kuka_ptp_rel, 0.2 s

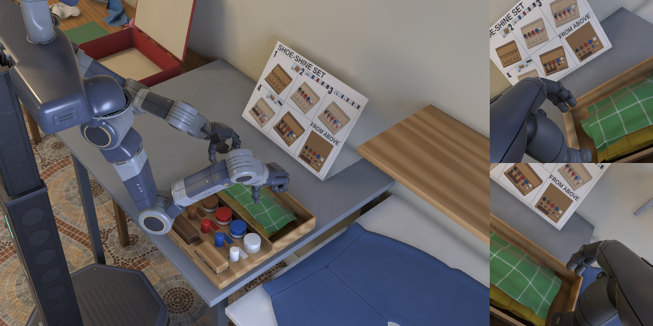R joints 49 26 -3 105 36 -102 -35, 433 -406 171, 8 7 -99, 99 13 9, 62, tips 15 8 125, 24 85 125, 6 86 125, -10 40 66, -21 39 59. L joints -37 56 -49 71 -1 -104 83, 418 -216 166, 8 -5 -100, -99 -14 -7, 61, tips 15 -9 125, 24 -85 125, 6 -85 125, -10 -40 66, -21 -39 59. Torso joints 664. Base. Camera -294 -1252 1290, 45 59 -67, 82 -58 4

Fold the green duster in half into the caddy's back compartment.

R: PTP_REL {A1 -1.28, A2 0.76, A3 -0.56, A4 -1.97, A5 -1.00, A6 1.60, A7 1.09}
R: GRIP(62.9)
L: PTP_REL {A1 1.02, A2 0.01, A3 0.44, A4 -1.13, A5 0.43, A6 2.12, A7 -1.20}
L: GRIP(61.8)
